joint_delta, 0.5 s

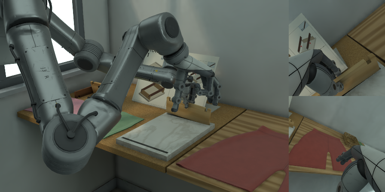R joints 0 45 1 141 35 -94 33, 472 -384 323, 0 0 -100, 100 0 0, 104, tips 9 -10 133, 26 112 135, 7 113 135, -11 44 72. L joints 42 7 -39 51 -5 -67 72, 767 142 92, -1 5 -100, -89 -45 -1, 5, tips 17 -38 134, 26 -60 135, 7 -60 135, -11 -46 60. Torso joints 921. Base. Camera -22 -1187 672, 38 87 -33, 91 -40 -2

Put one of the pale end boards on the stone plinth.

Rt500500500i500500500r500500500 L484504504500497538516495t498485495i499508497m499507497r500500500 B500500500
